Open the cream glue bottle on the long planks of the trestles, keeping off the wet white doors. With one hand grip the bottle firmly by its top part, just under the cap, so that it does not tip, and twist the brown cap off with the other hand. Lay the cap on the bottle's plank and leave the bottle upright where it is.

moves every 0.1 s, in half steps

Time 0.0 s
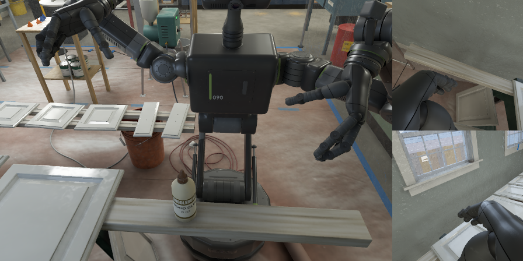C538 R440550379522562424411481459096t515488623i521606624m504606625r487607622l472604602e408553486 L549576349418558500473462589096t515512623i521394624m504394625r487393622l472396602e632596391

R502498502 L500498502r500501500
R514506497502496502500t500506501i500494501m500494500r500494500l500496502 L494508505498500502500t500497501i500502501m500501500r500502500l500501501
R531520489507492505500t500511501i500489501m500488500r500488500l500491504 L485522508496502504500t500491502i500505501m500503500
R552538479511484511500t500511501i500488501m500488500r500488500 L473540509493504509500t500496501i500502501m500501500
R570552471514478517500t500512500i500488500m500488500r500488500 L463554512491504511500t500502500i500499500m500501500
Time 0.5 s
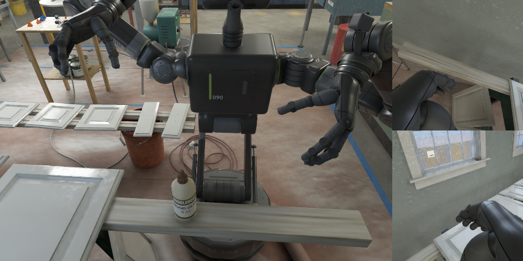C538 R447556376524567430415479451079t515499624i521593626m504594625r488594622l472596606e409550483 L545582350416554499476464590095t515506625i521397625m504396625r487395622l472397603e633600392

R583562466518474518500t500512500i500489500m500488500r500488500l501495503 L453564515489506515500
R591566465520470520500t500512500i500489500m500488500r500488500l501490503 L449570517490506517500
R593572463522466524500t500502500i500500499m500499500r500495500l501490502 L447574517488506517500
R593574463525462526500t500510500i500496500m500498500r500495500l500491501e524472411 L449574517486506517500
R589574463527460526500t500501500m500497500l500498500e510492393 L449576517486508519500
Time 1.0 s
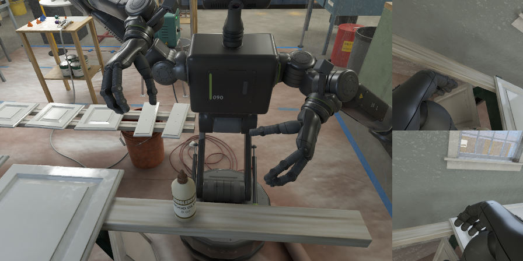C538 R471575368526584452438476425054t515514625i521582625m504584625r488581622l473583609e417539468 L532600354409541499486472595096t515510624i521396625m504396625r487395622l472397603e634616395

R581574464527460528500t500503500i500495500m500495500l500497500e509504387 L447576515484508522500
R573570467527458530500t500502500i500498500m500499500e511510390 L447578515484508524500
R564564474527458530500t501515498i500493499m500497499e512520396 L449578515482510524500
R552556479527458528500t500501500i500499500m500498500e509526407 L453576515480510526500
R541550484527460526500e512526420 L457574512479510528500
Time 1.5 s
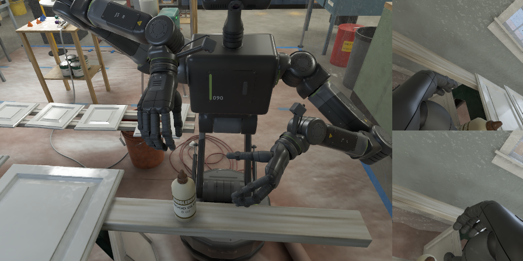C538 R487593361514598483475487404043t515520624i521577625m504579625r488579622l473581609e421542441 L518619357402521502499486599096t515510624i521396625m504396625r487395622l472397603e632638403

R529540489524464524500e510526433 L463564510478510526500
R518532494520470520500e509522449 L473552507482508524500
R510522497516476517500 L482536506486506519500
R504514500511484511500 L490522503489504513500
R502508500507490507500 L494510503493502509500
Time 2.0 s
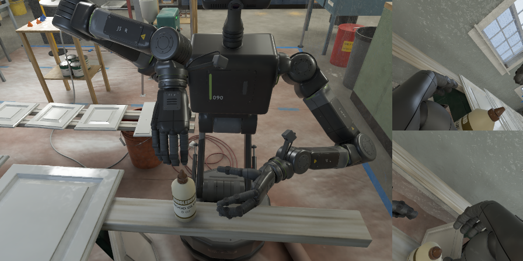C538 R490600360501600500498500400048t515515625i521578625m504579625r488579622l473581609e424546429 L513629358400505507507500600096t515510624i521396625m504396625r487395622l472397603e628653413

hold
L500500502
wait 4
R500496504 L500496502
L500494504
R500496504
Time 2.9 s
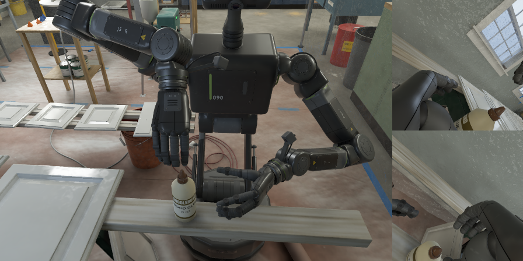C538 R490600360500600500499500400048t515515625i521578625m504579625r488579622l473581609e424546429 L513630358400504507507500600096t515510624i521397625m504396625r487395622l472397603e627654414

hold
hold
L496500500
R500498502500506498500e500504496 L474504503
R498498502500514498500e503504492 L448508507
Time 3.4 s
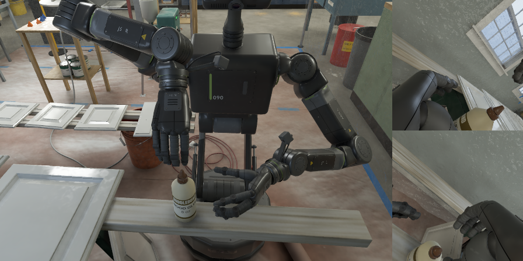C538 R490600360501600500496500400048t515515625i521578625m504579625r488579622l473581609e424546429 L509630359400504507507500600096t515510624i521396625m504396625r487395622l472397603e626655414

R498498502500522500500e507504485 L429512509
R500498502500526500500e510506479 L418512508
R500498502500526500500e512508477 L414512508500500498500
R500498502500526500500e514504481 L416510508
R500498502500526500500e511514473 L426506507
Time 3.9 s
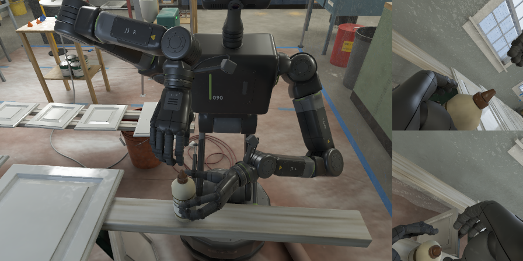C538 R490600360501600500474500403048t515515625i521578625m504579625r488579622l473581609e426547424 L489634360400505507507500600096t515510624i521396625m504396625r487395622l472397603e605664411

R502498502500524500500e504534459 L440504508
R502498502500520502500e500544454 L456502506
R502498502500514502500e498540462 L470500503
L486498501
R502498502500502500500 L496498502
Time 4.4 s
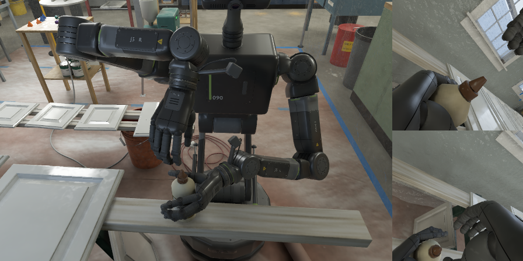C538 R490600360500600500462500408048t515515625i521578625m504579625r488579622l473581609e427555416 L480634361400505507507500600096t515510624i521397625m504396625r487395622l472397603e594667411

hold
hold
hold
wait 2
Re499512492 L504498502
R504498504
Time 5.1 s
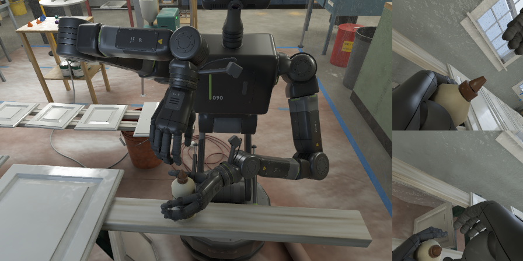C538 R490600360500600500462500408048t515515625i521578625m504579625r488579622l473581609e427556415 L480634361400505507507500600096t515510624i521397625m504396625r487395622l472397603e594667411

hold
R502498502
hold
hold
R498516502i500499500m500499500r500496500l500496500 L500498502500502500500t500492501i500505500m500506500r500506500l500502501
R496534502t500508499i500496500m500498500 Lt500487501i500510500m500511500r500511500l500507503
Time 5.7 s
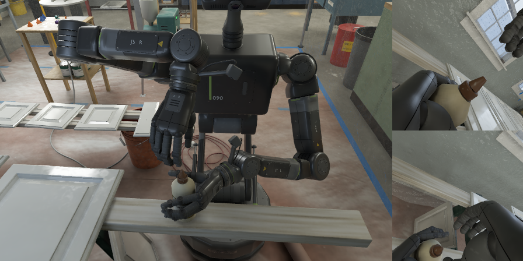C538 R490602360500600500462500408047t515516625i521578625m504578625r488577622l473579609e426557415 L480634361400505507507500600090t515505625i521401626m504400625r488399622l472398604e594667411

R494548503t500502500i500498500m500498500r500498500l500498500 L502498502500502500500t500487500i500509500m500512500r500512500l500507503
R494552505t500505500i500497500m500498500r500498500l500499500e489524491 L502498502t500490500i500506499m500512500r500512500
R496554504t501514498i500492499m500495499r500499500e487528489 L502498502500502500500t500489500i500508499m500512500r500512500l501506503
R498552502t500503500i500498500m500499500e493524489 Lt500487500i500510500m500512500r500512500l501510503
R500544502t500496500i500501500m500499500e495520490 Lt500488500i500511500m500512500r500512500l500514502
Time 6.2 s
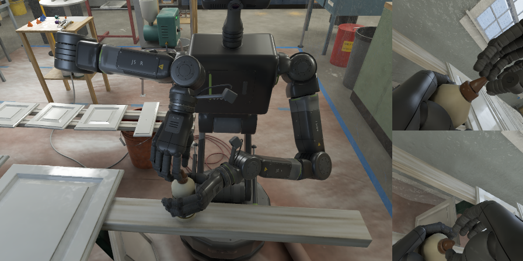C538 R488615360500600500462500408029t516528623i521571625m504574625r488575622l473577609e424562413 L480634361400505509509500600057t515488625i521414625m504418625r488417622l473409608e595666410

R502536502e497518490 Lt500490500i500512500m500512500r500512500l500514501
R502526502i500502500 L500496502500502500500t499500500i500512500m500512500r500512500l500512500
R502516502 Lt500505500i500512500m500512500r500512500l500499500
R502508502 L502498502i500513500m500505500r500505500l500497500
Li500501500m500505500r500505500
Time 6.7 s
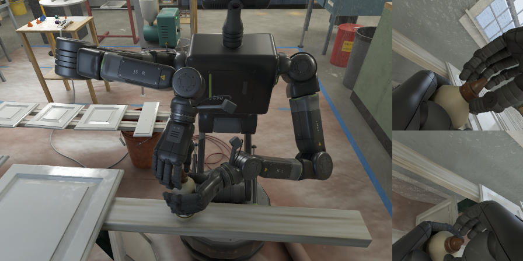C538 R488621360500600500462500408039t515520624i521574625m504574625r488575622l473577609e424565411 L480634361401505510510500600038t515487625i521434626m504435625r488435622l472419609e595665409

Lt500491499i500501499m500501499r500504500l501500500
Lt501477496i500505498m500503498r500503500l500501500
Lt502469493i500513496m500505497
R500496504t500505500i500495500m500495500r500494500l500494500 Lt502474493i499514496m500505498r500501500l500501500
R501496506t500511500i500489500m500489500r500488500l500488500 Li499516495m500506498r501507498l500503500
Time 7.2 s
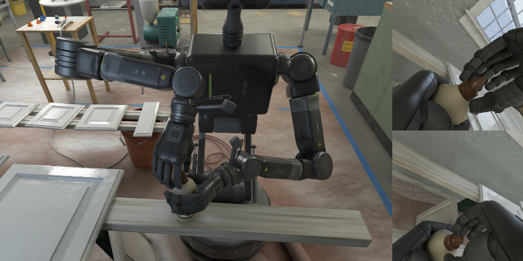C538 R488621361500600500462500408034t515522624i521571625m504571625r488572622l473574609e424565411 L480634361401505510510500600019t516473622i521436624m504442622r488438622l473420609e595665410

Rt500511500i500489500m500488500r500488500l500488500 Lt501481495i499514496m500504499r501508497
R500498504500498500500t500502500i500498500m500499500r500495500l500495500 Lt501482496i500512498l500503500
Rt500504499i500498499m500501500r500498500l500498500 Lt501481495r500504499l500503500
R502498502500498500500t501515495i499492497m500499498
R502498502t503525490i499486495m500494497
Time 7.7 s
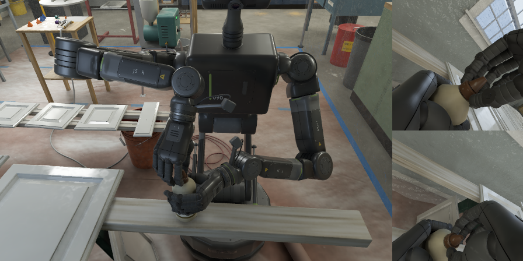C538 R488621361500600500463501407019t515531623i521566625m504564624r488563622l472565609e423565411 L480634361401505509509500600018t516474622i521437624m504445622r488441621l473424609e595665410

Rt503523491
R500496502498494500500t502516495i500487497m500497500r500498500l500498500 Lt501480495m500500501l501502500
R500496502498488500500t502514496
R500496500500478500500
R502498500500466500500t502517495i499485496m500497499r500497500l500498500
